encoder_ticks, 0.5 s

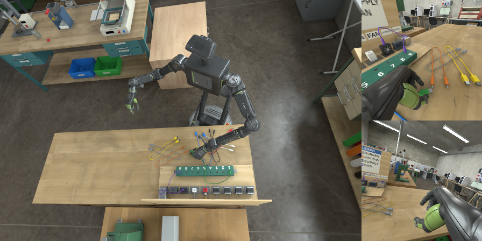R joints 7 46 23 108 76 -61 2, 502 -382 223, 42 45 -79, 88 -1 47, 21, tips 14 22 124, 15 72 125, 6 43 74, -10 40 66, -21 39 59. L joints 73 50 -103 93 68 -16 59, 531 133 23, -7 -57 -82, -99 13 0, 14, tips 15 -27 124, 15 -68 125, 6 -43 74, -10 -40 66, -21 -39 60. Torso joints 465. Base. Camera 846 471 1492, -31 -34 -89, -51 85 -15
2127,2574,2314,3273,2914,1355,2069,21,14,22,124,15,72,125,6,43,74,-10,40,66,-21,39,59,2877,2618,875,3106,2820,1870,2721,14,15,-27,124,15,-68,125,6,-43,74,-10,-40,66,-21,-39,60,465,0,0,2048

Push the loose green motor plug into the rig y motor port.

2127,2574,2314,3273,2914,1355,2069,20,14,21,124,15,72,125,6,43,74,-10,40,66,-22,39,60,2864,2612,880,3095,2804,1876,2724,11,14,-27,124,15,-66,126,6,-44,73,-10,-40,66,-21,-39,59,465,0,0,2048
